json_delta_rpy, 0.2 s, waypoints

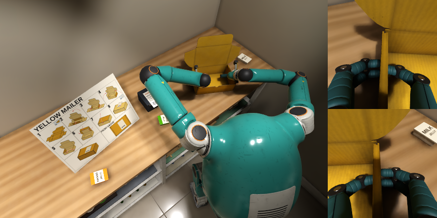R 559 -141 19, 67 -6 -74, -5 -100 4, 4, tips 0 -18 126, 12 4 129, -12 3 129. L 561 91 20, 67 -2 -74, -3 -100 0, 4, tips 0 11 128, 12 -10 130, -12 -10 129. Base. Camera -214 411 976, 52 -9 -85, -17 -98 0

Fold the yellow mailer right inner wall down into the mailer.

{"right": {"position": {"x": -1.0, "y": 6.1, "z": -22.2}, "rotation": {"roll": -0.9, "pitch": 0.5, "yaw": 0.6}, "grip": 0.00, "thumb": {"thumb_x": 0.0, "thumb_y": 9.6, "thumb_z": -5.4}, "index": {"index_x": 0.0, "index_y": -13.5, "index_z": -7.5}, "middle": {"middle_x": 0.0, "middle_y": -13.7, "middle_z": -7.8}}, "left": {"position": {"x": 0.0, "y": 0.0, "z": -5.0}, "rotation": {"roll": 0.0, "pitch": 0.1, "yaw": 0.0}, "grip": 0.02, "thumb": {"thumb_x": 0.0, "thumb_y": 1.0, "thumb_z": 0.0}, "index": {"index_x": 0.0, "index_y": -1.0, "index_z": 0.0}, "middle": {"middle_x": 0.0, "middle_y": -1.0, "middle_z": 0.0}}, "base": {"forward": -0.1, "left": 0.1, "turn_left": 0.0}}
